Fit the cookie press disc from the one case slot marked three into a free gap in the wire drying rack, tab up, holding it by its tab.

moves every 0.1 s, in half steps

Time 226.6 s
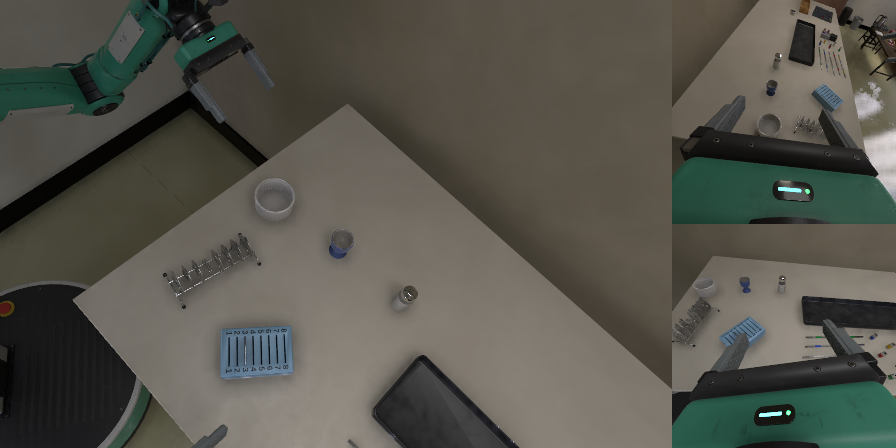C562 R504676248564544563576476440110e425728185 L489667389565549442436494423110e401716430

R497498499 L497498499
R497494499 L497494499
R497482499e501484502 L497482499e502484499
R498466501e501466502 L498466501e499468498
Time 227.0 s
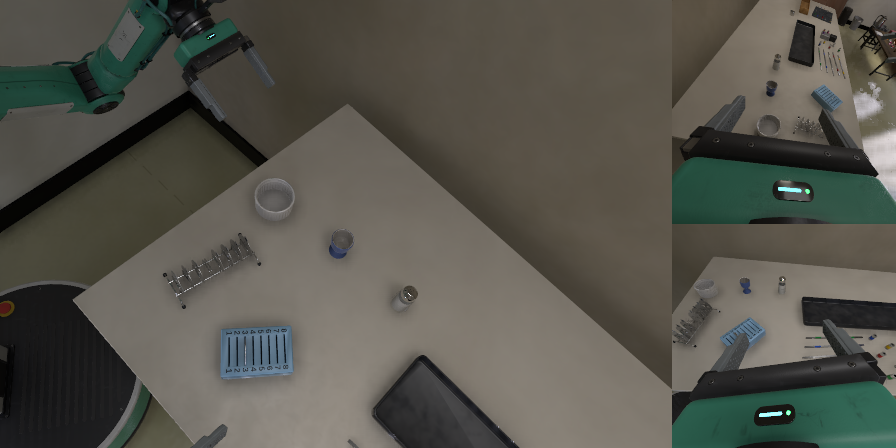C562 R504673248564545563576476440110e425727185 L489664389565549442436494423110e402715430

R497450499e503454501 L497452499e502454499
R497442499e511448498 L497444499e506448501
R499448498e506452498 L497448499e506452501
R500454500e503456501 L498452501e503456501
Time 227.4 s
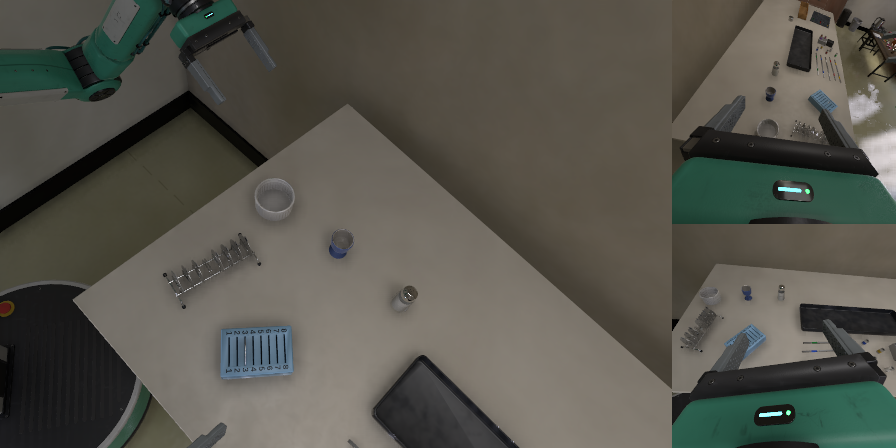C562 R504663248564545563576476440110e426717184 L489654389565549442436494423110e402704430

R497456499e501458502 L498456501e502458499
R497456499e501458502 L497456499e502458499
R497458499e498460501 L497458499e501460497
R498460501e497460502 L497458499e499460498
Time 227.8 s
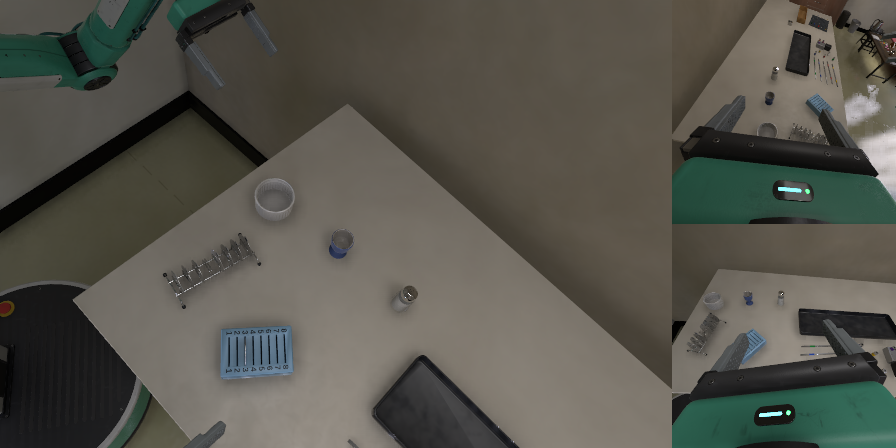C562 R504654248564545563576476440110e426708185 L489645389565549442436494423110e402696430

R498468501e490464504 L498468501e495464496
R497482499e493480504 L497482499
L497494499
hold
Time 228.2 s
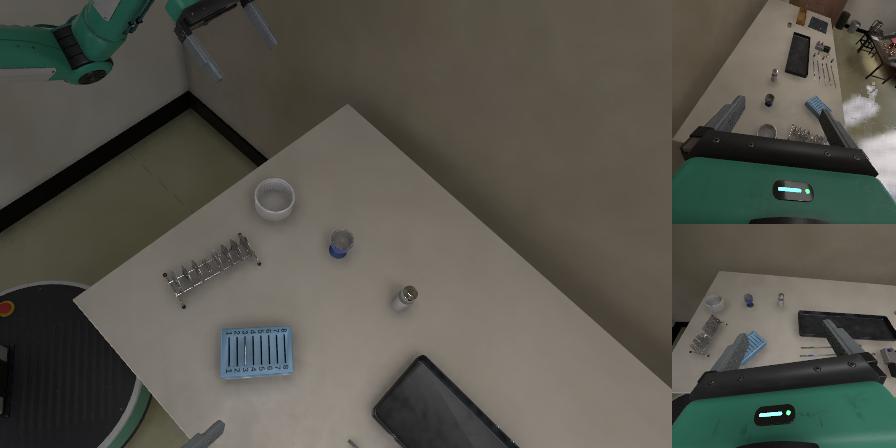C562 R504651248564545563576476440110e425703185 L489642389565549442436494423110e401691429

hold
hold
L498508485502502499500
L500522467503506501497
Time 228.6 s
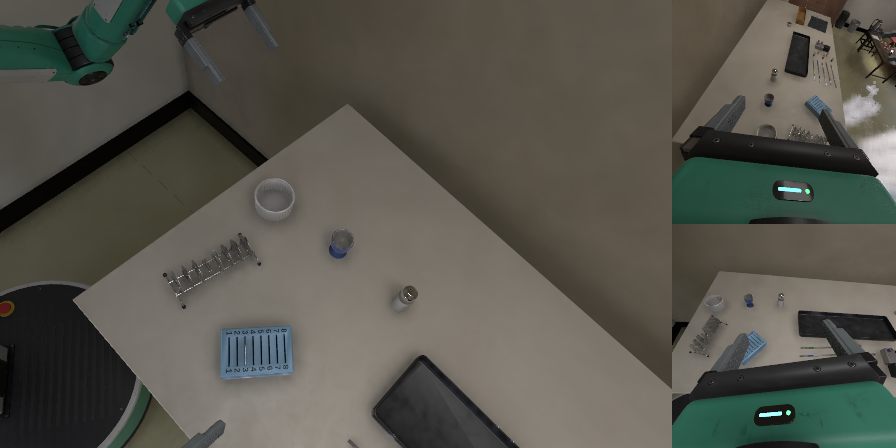C562 R504651248564545563576476440110e425703185 L489643387565549441435494424109e401691429

L503538446503510501500
L503548430506514501488
L502558418508520502500e511528465
L504564412508524502488
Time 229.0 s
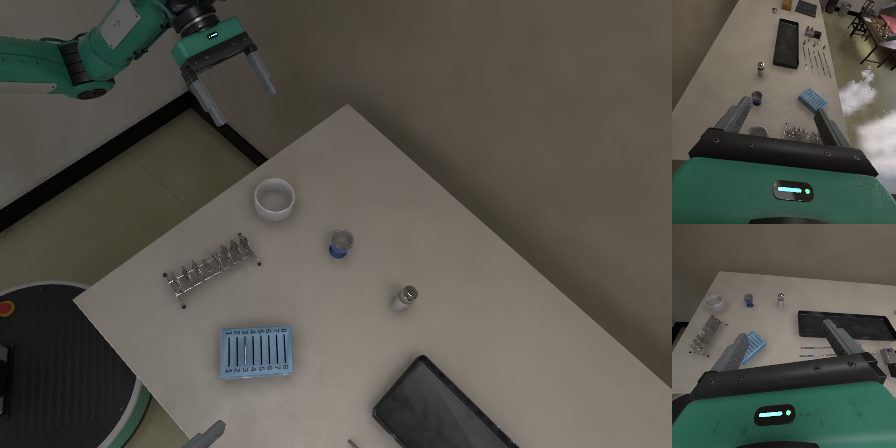C562 R504651248564545563576476440110e425703185 L490654372556553436427497432085e402696424

L504566410508526502500
L504566410509526504489
L503566411509526504500e519518459
L501566412511528502488e522518456
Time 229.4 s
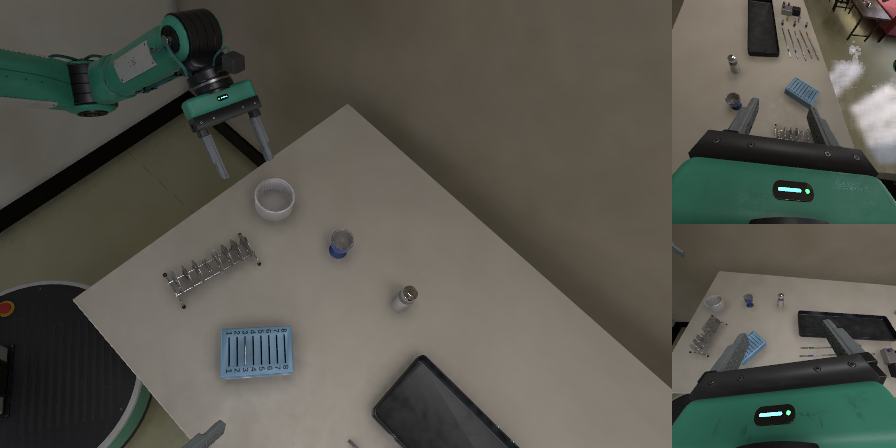C562 R504651248564545563576476440110e425703185 L491669353542558430415499447062e406700416

L501566412511528502500
L502566413511528502488
R497498502 L502566413509528504500
L502568413508528502489
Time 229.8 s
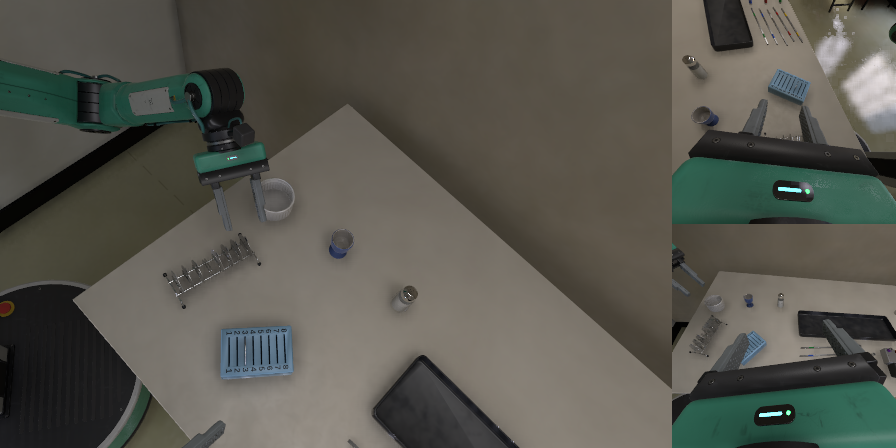C562 R504651248564545563576476439110e425703185 L492683334526564428406500466038e410703408

L503568415508526502500e526510451
L502568418508524502493e525510446
L502570418508522502500e523508447
L503572420508520502500e522506448
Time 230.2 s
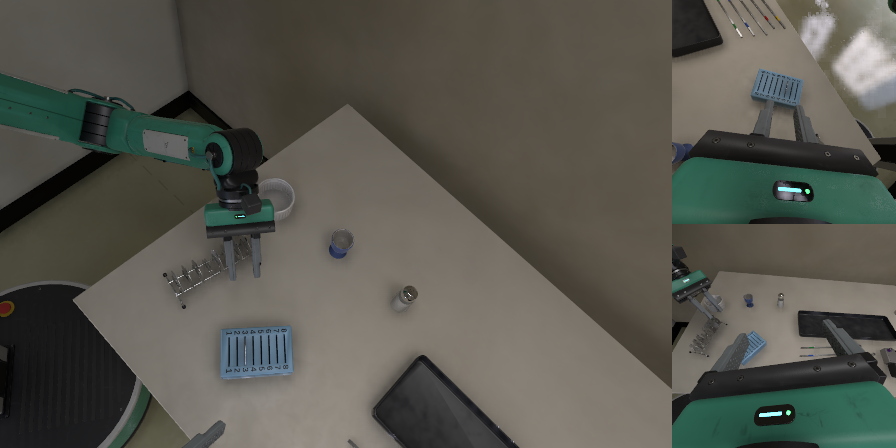C562 R504651248564545563576476439110e425703185 L493699316512569428401500483030e415705397

L503570427506516501500e516508450
L503564434504510500500
L501552450
L502538466
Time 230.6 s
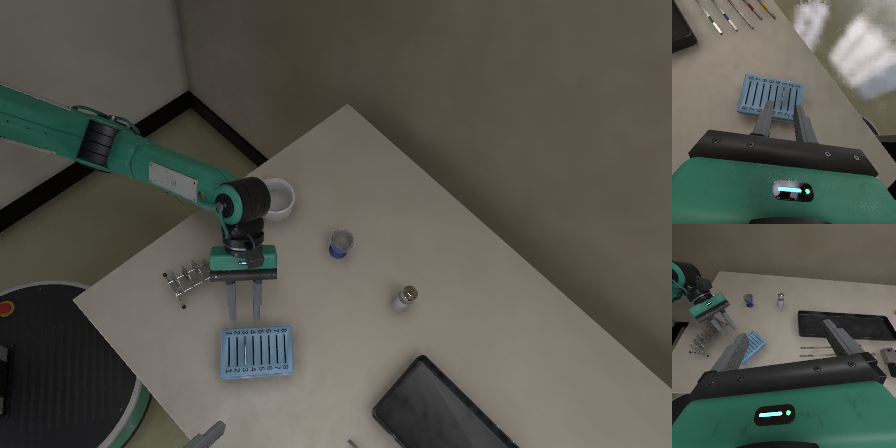C562 R504651248564545563576476439110e425703185 L494712303507571430401500490030e417707388

L500524481
L499516491500500500500
L500508496
L498502497
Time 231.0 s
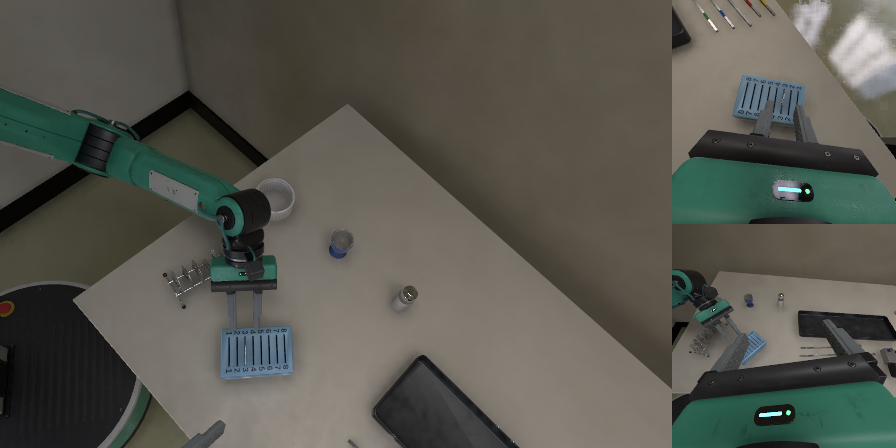C562 R504651248564545563576476440110e425703185 L495715301507571430401500490030e417708386

L497500499
hold
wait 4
L497496502
hold
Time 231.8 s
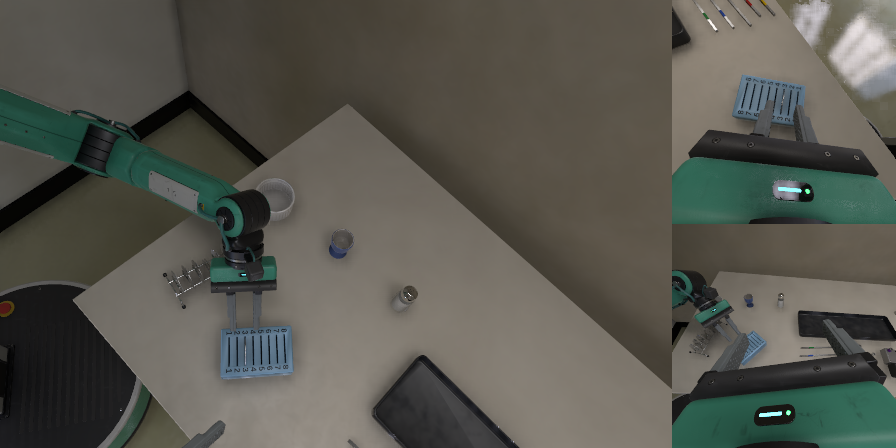C562 R504651248564544563576476440110e425703185 L494715301507571430401500490030e417708386

L497496502
hold
hold
L500506488500500500496
L501516476500502500488
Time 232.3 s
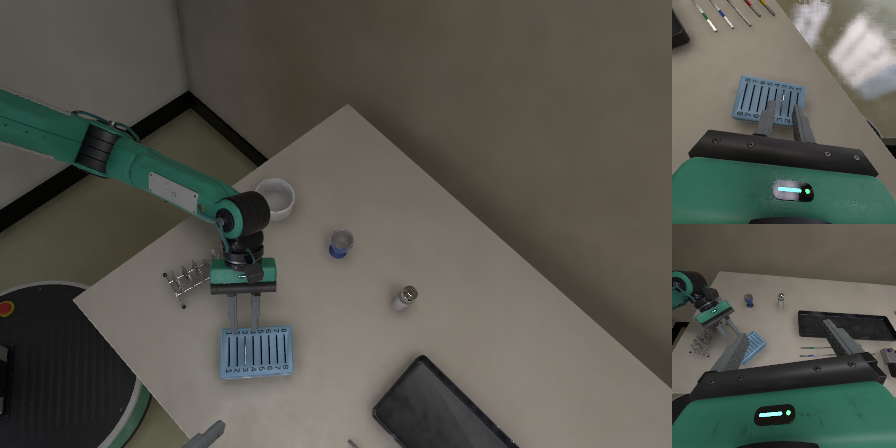C562 R504651248564545563576476440110e425703185 L495716299507571430401500490018e417708386

L500522467
L501522468499500498496
L500522474e498508475
L500518481e498506478
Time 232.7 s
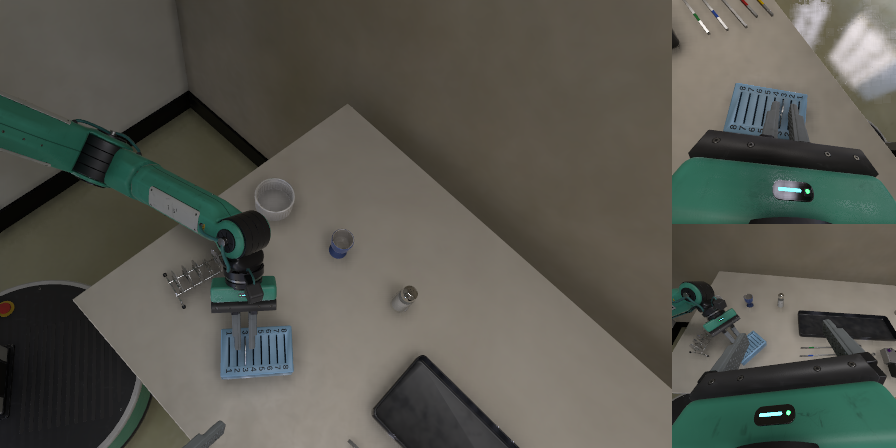C562 R504651248564545563576476440110e425703185 L495721293507571429400500491014e417709381

L498510489
L500504496500500500500
hold
hold
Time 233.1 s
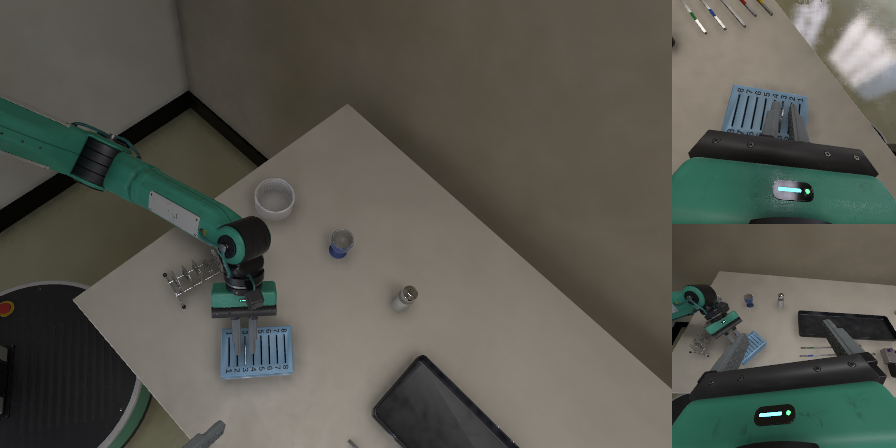C562 R504651248564545563576476440110e425703185 L495723292507571429400500491014e417709379

hold
L497498502500500500486
hold
hold
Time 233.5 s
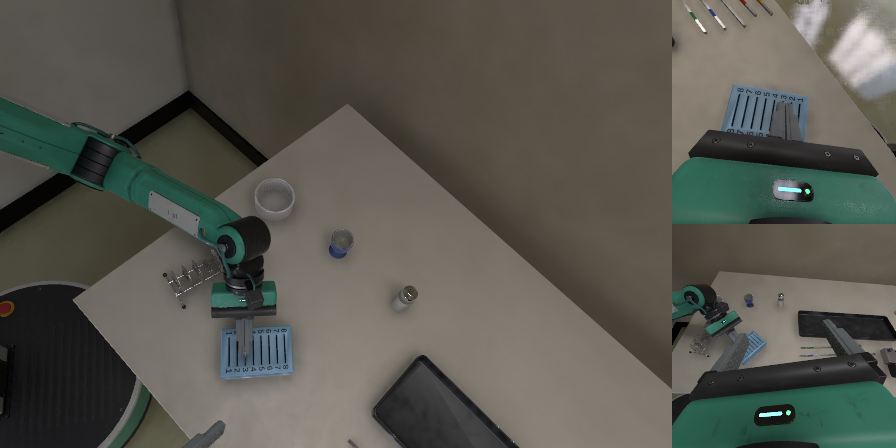C562 R504651248564544563576476440110e425703185 L495722292507571429400500491000e417709379

L498498501
hold
hold
L498482501
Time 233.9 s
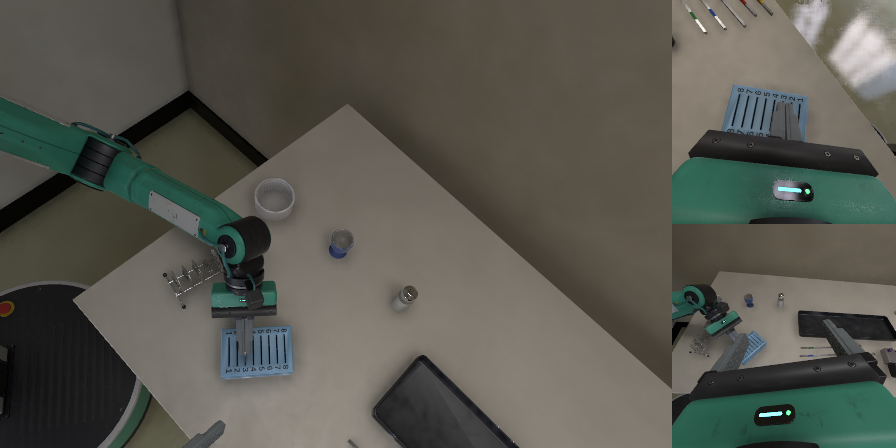C562 R504651248564545563576476440110e425703185 L495722292507571430400500491000e417709379

L497464502
L497450502
L495446503
L489434516500492500500e508492509
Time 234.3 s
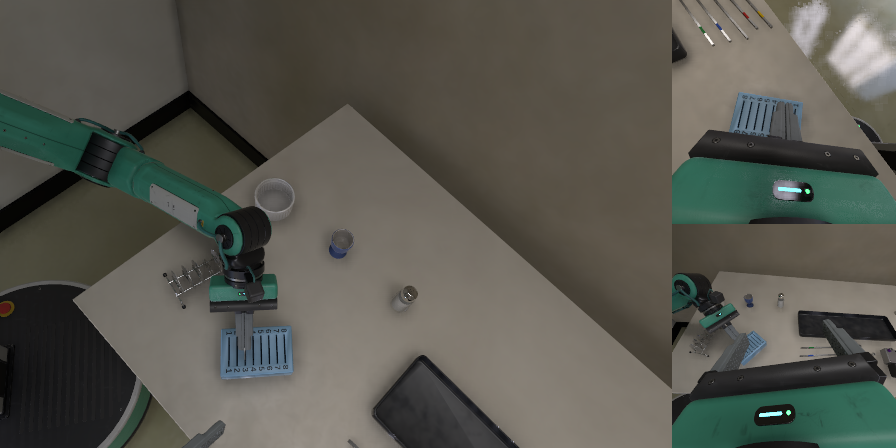C562 R504651248564544563576476440110e425703185 L495712292507571430400500490000e420707380

L480430536500482500500
L468446561498474501500
L459468578498468501500
L457486584500466500500e436530555
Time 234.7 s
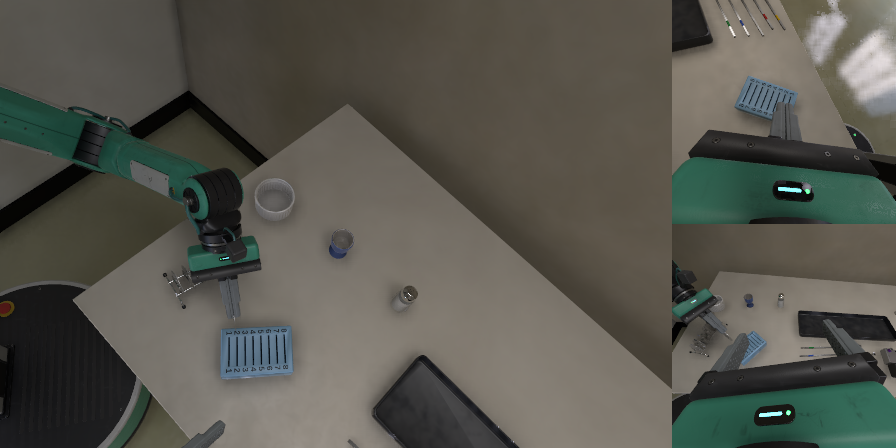C562 R504651248564544563576476440110e425703185 L489702305521571432405500470000e414709389

L457496584500464500500e428532551
L455500586500464500500e423528551
L453502589500466500500e421524555
L453508587500472500500e422518552
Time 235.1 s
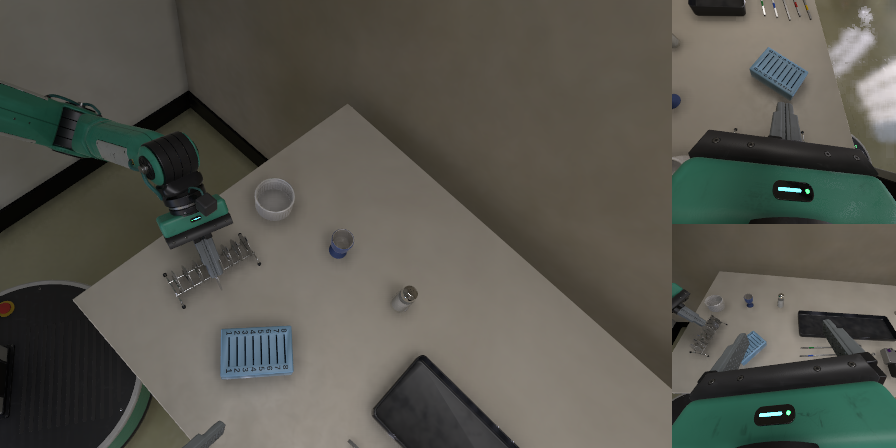C562 R504651248564544563576476440110e425703185 L479703323537571440415500447000e398715400

L458516579498480501500e424514548
L470524557500490500500
L481530533500496500500
L490526514
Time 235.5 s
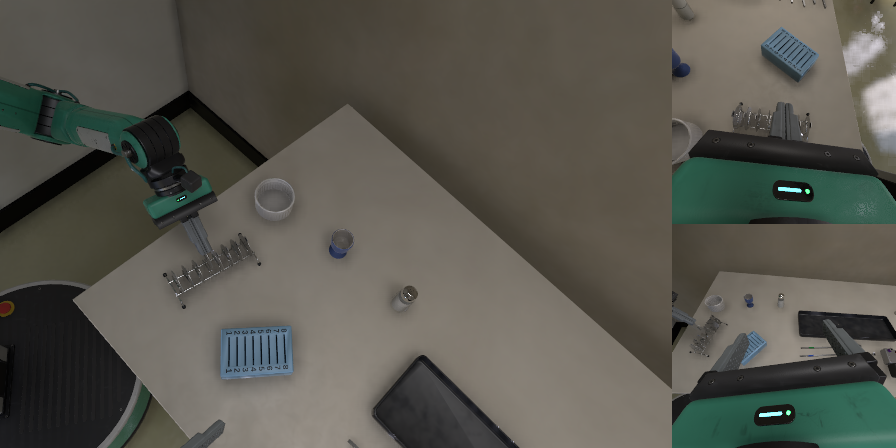C562 R504651248564545563576476440110e425703185 L474708334542570443419500441000e385717408

L496520505
L498510501
L498506501
hold
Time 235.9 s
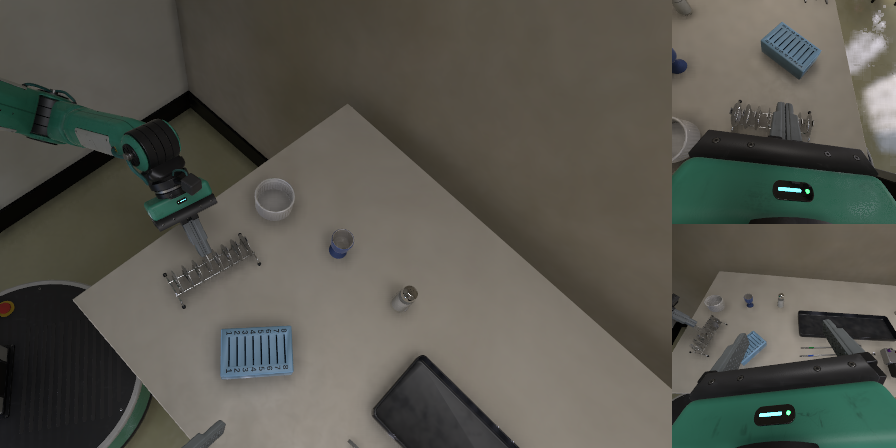C562 R504651248564545563576476440110e425703185 L474710334542570443419500441000e383718408

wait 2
L498502501
L497506502
L497510502
L497510502
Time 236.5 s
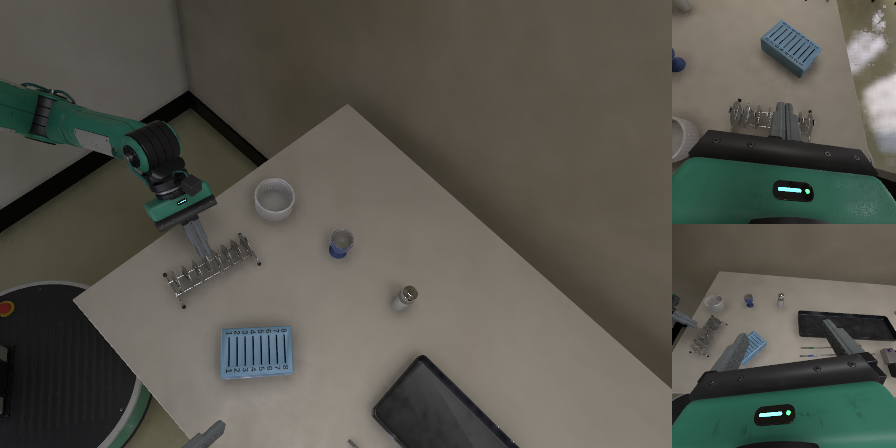C562 R504651248564545563576476440110e425703185 L473712334541571443419500441000e382718408

L497510499
L497510499
L498510501
L498510501
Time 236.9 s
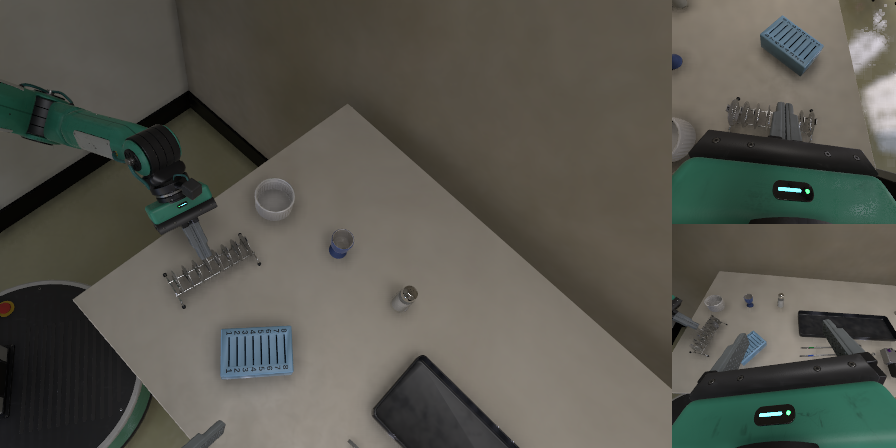C562 R504651248564545563576476440110e425703185 L473714334542571443419500441000e380718408

L498510501
L498510501
L498510501
L497510499
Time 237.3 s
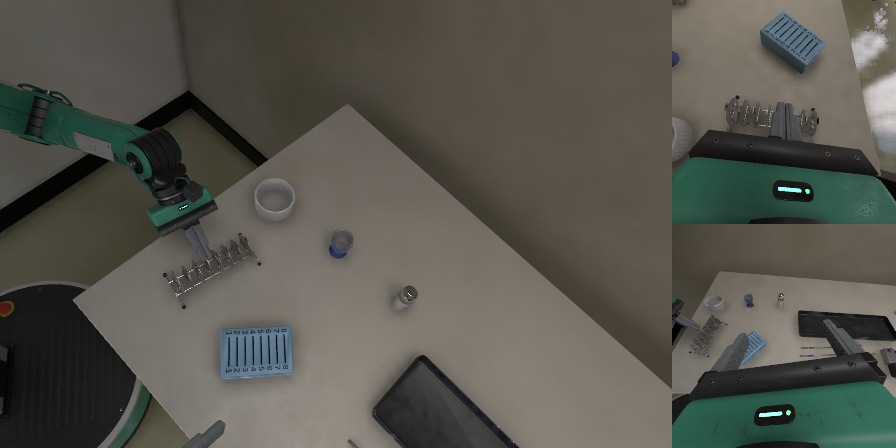C562 R504651248564545563576476440110e425703185 L473717334541571443419500441000e379719408

L497510499
L498510501
L498510501
L498510501
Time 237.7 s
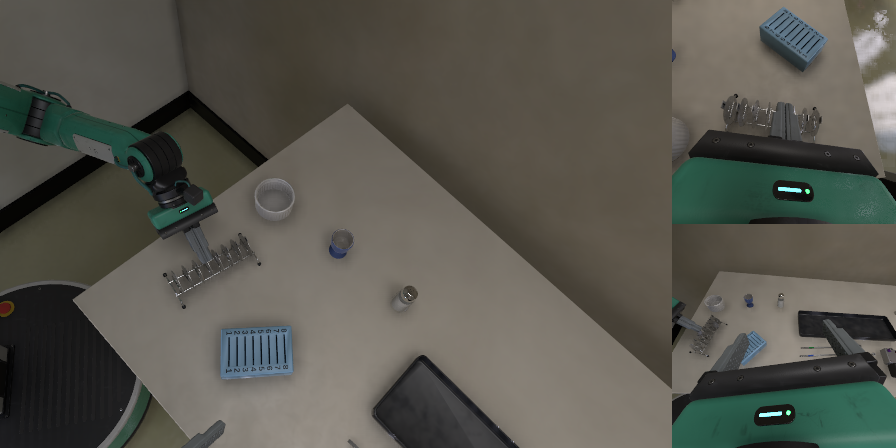C562 R504651248564545563576476440110e425703185 L473719334541571443419500441000e378719408

L498510501
L498508501
L498506501
L498504501
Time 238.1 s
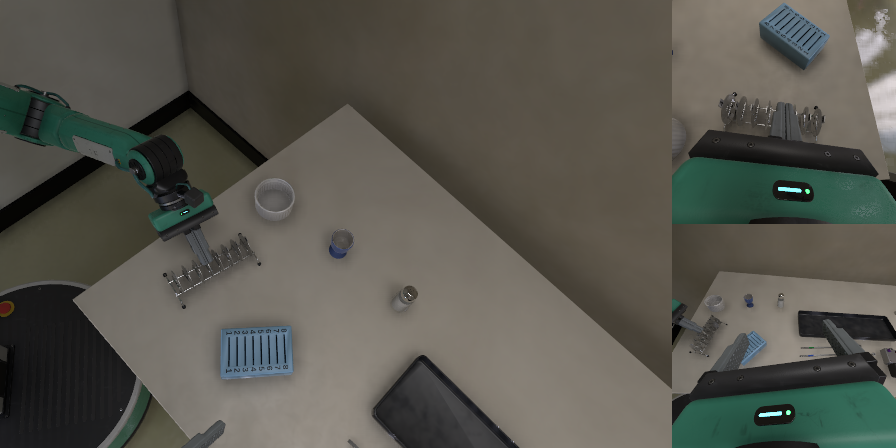C562 R504651248564545563576476440110e425703185 L473721334542570442419500441000e377719408

L497504502
L497504502
L498498501
hold
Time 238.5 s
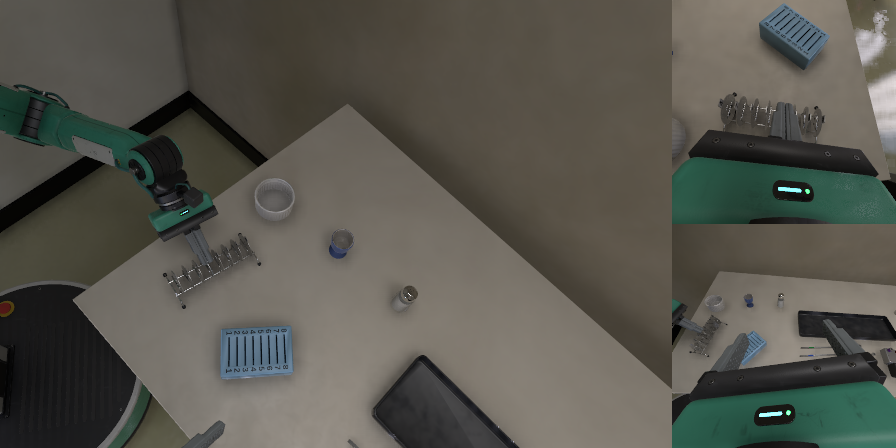C562 R504651248564544563576476439110e425703185 L473721334542570442419500441000e377719408

hold
hold
hold
hold
L497500502500500500513
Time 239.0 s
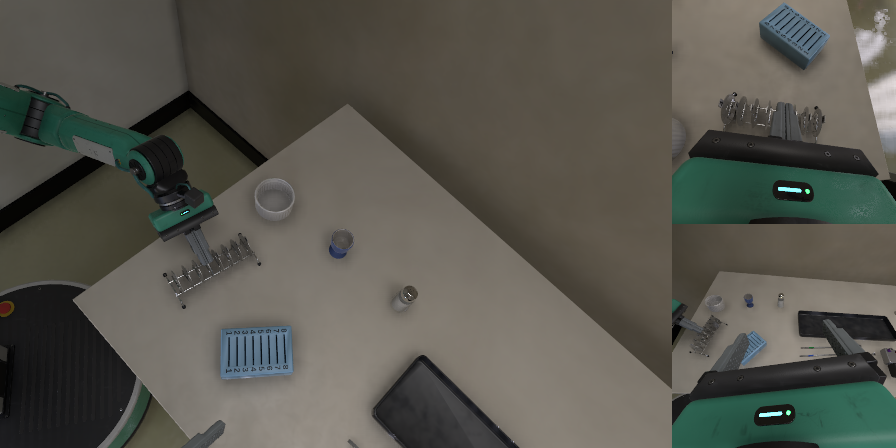C562 R504651248564545563576476440110e425703185 L474721334542570442419500441000e377719408

hold
hold
hold
L497494502
